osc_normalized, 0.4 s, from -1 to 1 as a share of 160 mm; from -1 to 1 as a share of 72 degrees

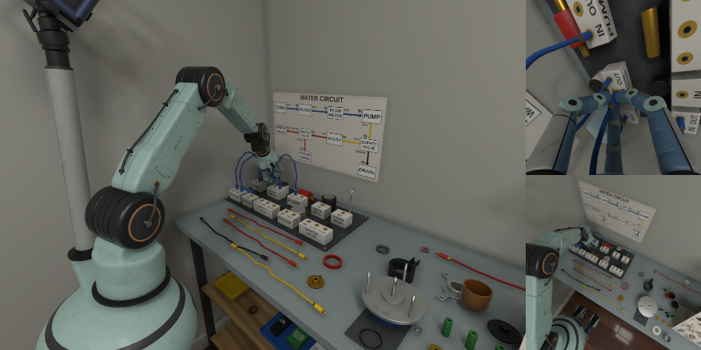R 629 211 124, 44 10 -89, -61 77 -21, 7, tips 0 -11 146, 11 6 145, -10 7 146. Base. Camera -154 -593 590, 62 69 -38, 73 -68 -5

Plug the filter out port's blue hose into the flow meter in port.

[0.190, 0.182, -0.085, 0.000, -0.004, -0.041, 0.87, 0.000, 0.000, 0.000, 0.000, 0.000, 0.000, 0.000, 0.000, 0.000, 0.000, 0.000, 0.000]
